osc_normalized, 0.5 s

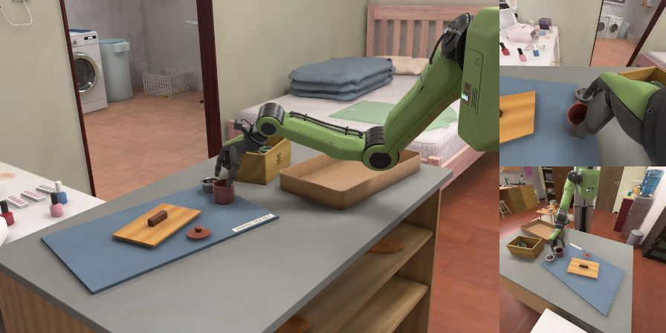R 632 -368 80, 38 20 -90, 45 -89 0, 45, tips 15 5 125, 15 88 126, 6 44 74, -10 41 65. Base. Camera 497 964 608, 4 -94 -35, -100 -3 -5

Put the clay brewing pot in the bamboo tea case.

[0.005, 0.002, 0.019, -0.225, 0.322, 0.362, 0.06, 0.000, 0.000, 0.000, 0.000, 0.000, 0.000, 0.000, 0.000, 0.000, 0.000, 0.000, 0.000, 0.000, 0.000, 0.000]
